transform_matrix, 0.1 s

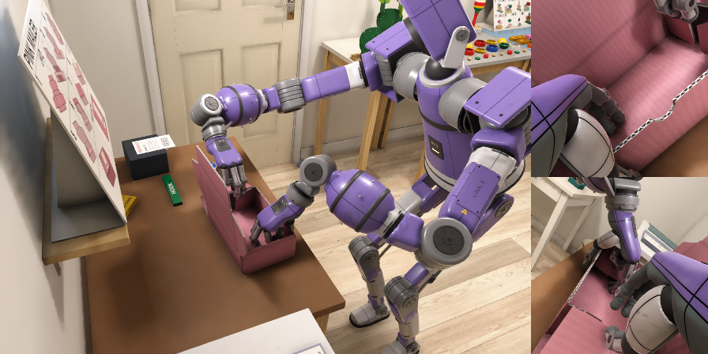R 600 -108 878, 0 27 -96, -5 96 27, 22, tips 17 34 121, 23 70 125, 6 70 125, -10 40 66. L 559 50 820, -7 0 -100, -99 10 7, 58, tips 15 -12 125, 24 -88 125, 6 -81 125, -10 -40 62. Base. Camera 892 691 1538, -35 -73 -59, -91 41 2
right matrix: -0.999 -0.048 -0.004 0.600 -0.047 0.962 0.271 -0.108 -0.009 0.270 -0.963 0.878; gripper: 0.022; thumb: 0.017 0.034 0.121; index: 0.023 0.070 0.125; middle: 0.006 0.070 0.125; ring: -0.010 0.040 0.066
left matrix: -0.096 -0.993 -0.075 0.559 -0.995 0.096 0.001 0.050 0.006 0.075 -0.997 0.820; gripper: 0.058; thumb: 0.015 -0.012 0.125; index: 0.024 -0.088 0.125; middle: 0.006 -0.081 0.125; ring: -0.010 -0.040 0.062
base: 0.000 0.000 0.000

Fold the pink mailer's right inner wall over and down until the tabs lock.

right matrix: -0.999 -0.046 -0.009 0.604 -0.047 0.961 0.272 -0.107 -0.004 0.272 -0.962 0.874; gripper: 0.056; thumb: 0.011 0.000 0.125; index: 0.023 0.071 0.125; middle: 0.006 0.071 0.125; ring: -0.010 0.041 0.065
left matrix: -0.095 -0.992 -0.085 0.563 -0.995 0.095 -0.001 0.051 0.009 0.085 -0.996 0.817; gripper: 0.056; thumb: 0.015 -0.012 0.124; index: 0.024 -0.083 0.125; ring: -0.010 -0.040 0.064
base: 0.000 0.000 0.001
